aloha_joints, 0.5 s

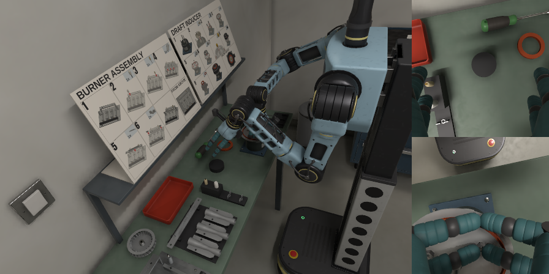R joints 60 18 -86 104 65 -90 6, 344 8 88, -8 2 -100, 20 98 0, 0, tips 19 -7 109, 19 7 110, -19 9 110, -19 -8 109. L joints 1 -6 -3 134 0 -107 78, 447 186 185, 48 -12 -87, -25 -97 0, 112, tips 19 66 131, 19 -66 131, -19 -66 131, -19 66 132. Torso joints 782. Base. Camera 49 920 876, 42 -66 -62, -89 -44 -13
[0.026, -0.108, -0.053, 2.341, 0.004, -1.860, 1.353, 1.00, 0.019, 0.066, 0.131, 0.019, -0.066, 0.131, -0.019, -0.066, 0.131, -0.019, 0.066, 0.132, 1.050, 0.320, -1.508, 1.810, 1.142, -1.575, 0.105, 0.00, 0.019, -0.007, 0.109, 0.019, 0.007, 0.110, -0.019, 0.009, 0.110, -0.019, -0.008, 0.109, 0.782, 0.000, 0.000, 0.000]

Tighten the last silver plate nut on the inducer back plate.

[0.027, -0.108, -0.054, 2.341, 0.003, -1.860, 1.354, 1.00, 0.019, 0.066, 0.131, 0.019, -0.066, 0.131, -0.019, -0.066, 0.131, -0.019, 0.066, 0.131, 0.898, 0.296, -1.357, 1.797, 0.965, -1.614, 1.280, 0.00, 0.019, -0.002, 0.107, 0.019, 0.000, 0.104, -0.019, 0.001, 0.104, -0.019, -0.001, 0.104, 0.782, 0.000, 0.000, 0.000]
